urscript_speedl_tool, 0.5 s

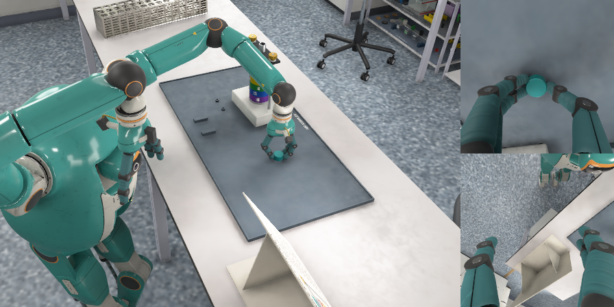R -184 741 793, 0 100 0, 33 0 94, 126, tips 0 -75 146, 12 74 147, -12 74 147. L 170 1082 1260, 0 100 0, -98 0 -22, 27, tips 0 22 146, 12 -21 147, -12 -22 147. Base. Camera 1108, 1 65 76, 100 -1 0

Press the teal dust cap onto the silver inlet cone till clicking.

speedl(in_tool([0.000, 0.000, 0.000, 0.00, 0.00, 0.00]), a=5) # right
rq_move(0) # right
set_thumb([0.000, 0.000, 0.000]) # right
set_index([0.000, 0.000, 0.000]) # right
set_middle([0.000, 0.000, 0.000]) # right
speedl(in_tool([-0.017, 0.003, -0.043, 0.00, 0.00, -0.03]), a=5) # left
rq_move(235) # left
set_thumb([0.000, -0.013, -0.006]) # left
set_index([0.000, 0.013, -0.005]) # left
set_middle([0.000, 0.010, -0.004]) # left
set_base([0.000, 0.000, 0.000])
